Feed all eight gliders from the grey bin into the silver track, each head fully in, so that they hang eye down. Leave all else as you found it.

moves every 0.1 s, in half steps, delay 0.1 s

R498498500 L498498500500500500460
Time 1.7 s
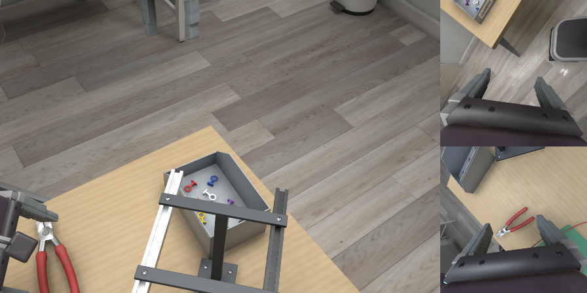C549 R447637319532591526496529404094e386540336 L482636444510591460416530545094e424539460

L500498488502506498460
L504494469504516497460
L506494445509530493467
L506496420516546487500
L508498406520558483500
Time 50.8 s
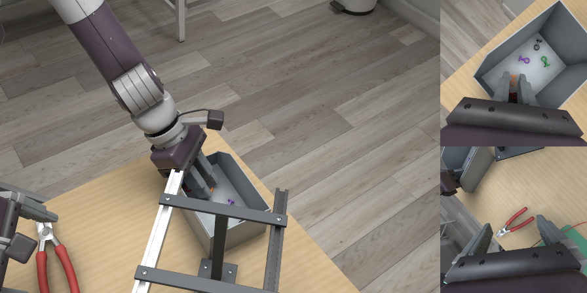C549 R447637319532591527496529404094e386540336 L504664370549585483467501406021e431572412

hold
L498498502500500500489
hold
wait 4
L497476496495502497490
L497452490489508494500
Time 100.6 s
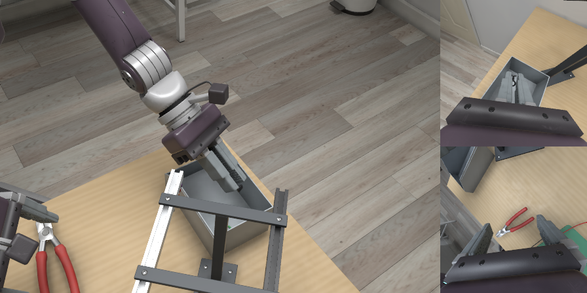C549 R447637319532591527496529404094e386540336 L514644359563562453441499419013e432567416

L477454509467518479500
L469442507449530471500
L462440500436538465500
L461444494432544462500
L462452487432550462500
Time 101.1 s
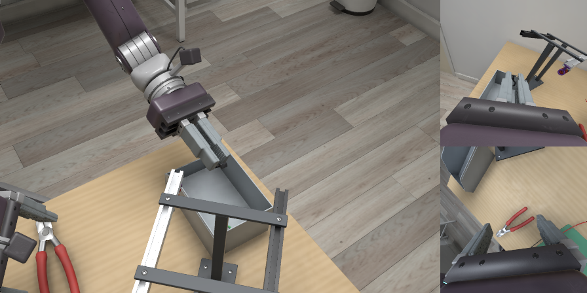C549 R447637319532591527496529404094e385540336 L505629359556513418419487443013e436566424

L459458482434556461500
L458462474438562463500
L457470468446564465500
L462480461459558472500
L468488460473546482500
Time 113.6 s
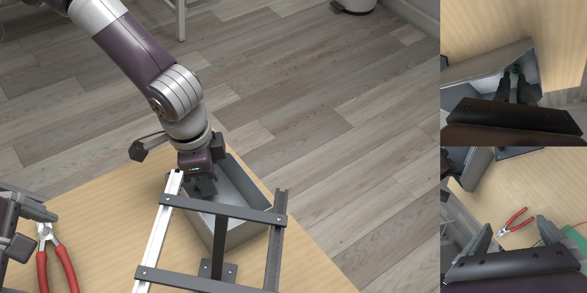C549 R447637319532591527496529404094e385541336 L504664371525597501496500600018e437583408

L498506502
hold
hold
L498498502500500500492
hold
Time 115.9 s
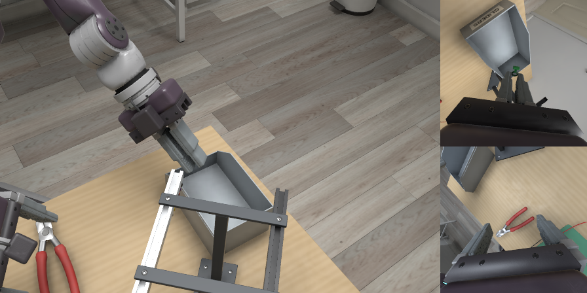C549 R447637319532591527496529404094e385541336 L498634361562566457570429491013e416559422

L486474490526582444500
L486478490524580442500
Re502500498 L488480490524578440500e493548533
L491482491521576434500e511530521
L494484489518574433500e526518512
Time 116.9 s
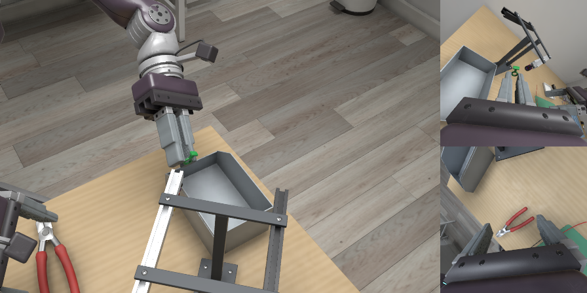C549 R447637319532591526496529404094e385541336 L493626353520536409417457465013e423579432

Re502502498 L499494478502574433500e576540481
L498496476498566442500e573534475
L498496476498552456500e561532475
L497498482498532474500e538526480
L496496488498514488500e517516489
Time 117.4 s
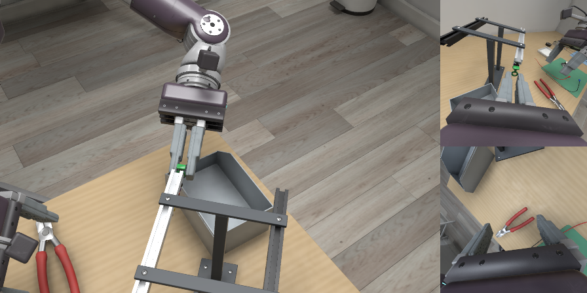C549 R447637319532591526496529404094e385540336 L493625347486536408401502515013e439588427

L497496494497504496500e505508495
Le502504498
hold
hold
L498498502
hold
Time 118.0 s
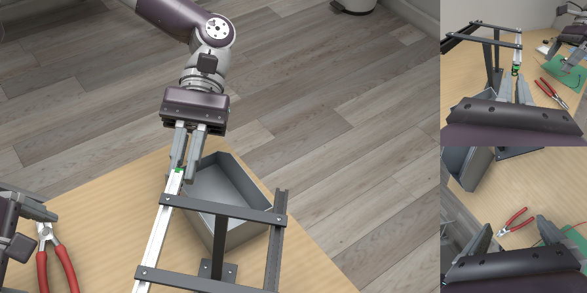C549 R447637319532591527496529404094e385540336 L493625346485535408402503517013e440589426

hold
L498496500
L498496498
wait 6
L498498500
L498498498
L497498496
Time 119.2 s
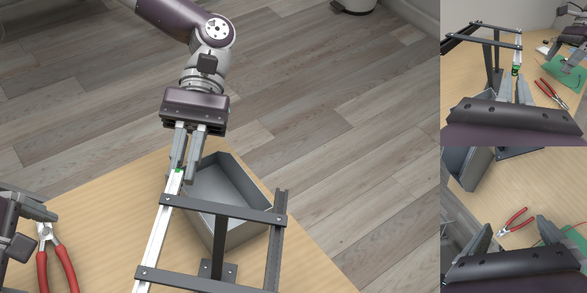C549 R447637319532591527496529404094e385540336 L493625345485535408402503517013e440589426

L495498495
L495498493
L497498490
L497498490
L497498490
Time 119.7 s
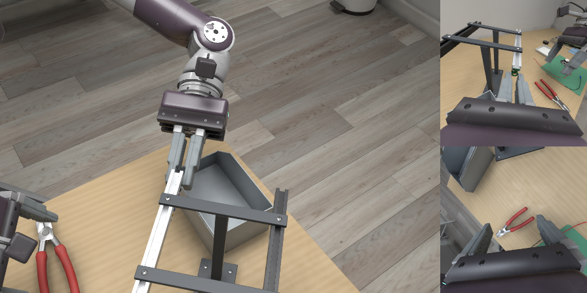C549 R447637319532591527496529404094e385540336 L493625343485535408402503517013e440590424

hold
hold
hold
hold
L498498500500500500510
L498498500500500500506
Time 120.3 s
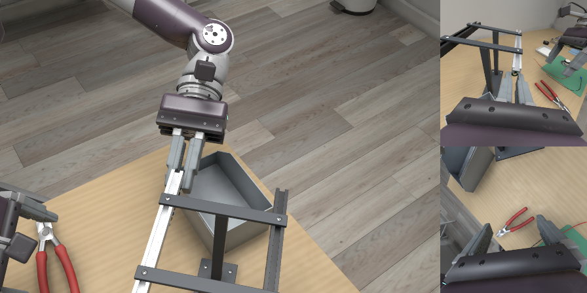C549 R447637319532591527496529404094e385540336 L492625342485535408402503517013e440590424

hold
L496498503
L499498508
L501498520
L502496538
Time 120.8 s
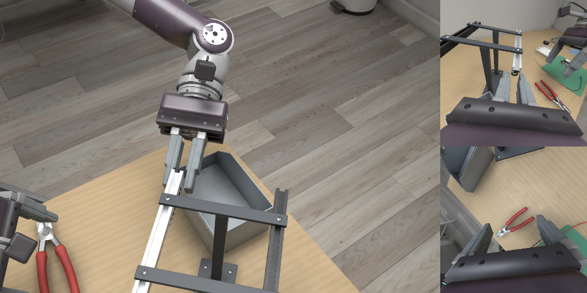C549 R447637319532591527496529404094e385540336 L493625343485535408402503517019e440590424

L497492561
L485484579500500500540
L469476590500500500540
L458472583500502500540
L454472569500502500537
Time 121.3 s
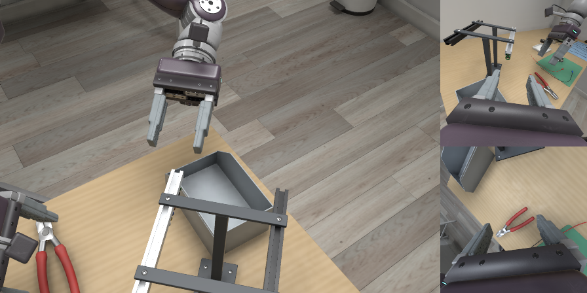C549 R447637319532591527496529404094e385540336 L489622361486535407401504516059e436581433

L459476552
L470482533
L482490517
hold
hold
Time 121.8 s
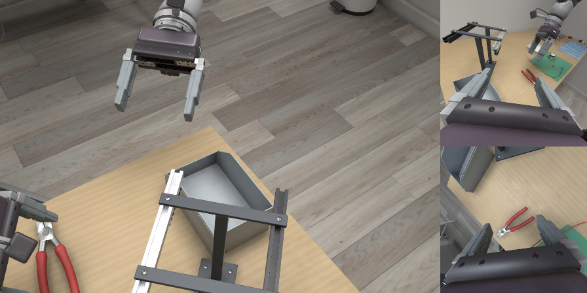C549 R447637319532591527496529404094e385541336 L481618371486535407401504516094e427573440

hold
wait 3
L498496500
hold
hold
hold
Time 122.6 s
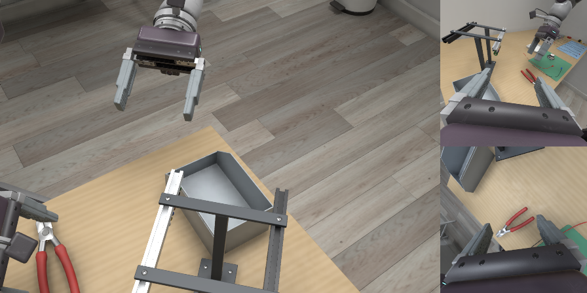C549 R447637319532591527496529404094e385540336 L481617371485535407401504517094e428573440

hold
hold
hold
hold
hold
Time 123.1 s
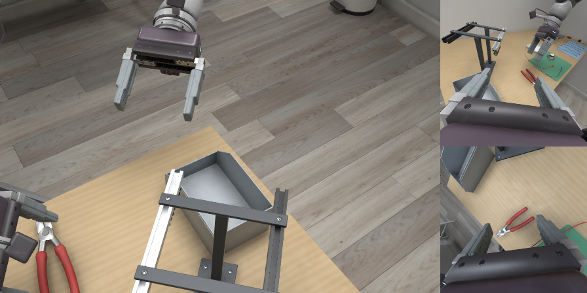C549 R447637319532591527496529404094e385540336 L481617371485535407401504517094e428573440

hold
hold
hold
hold
hold
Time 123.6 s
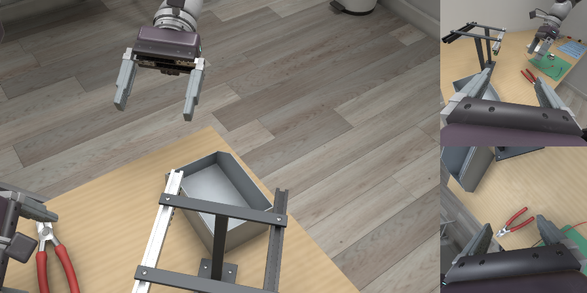C549 R447637319532591527496529404094e385540336 L481617371485535407401504517094e428573440

done
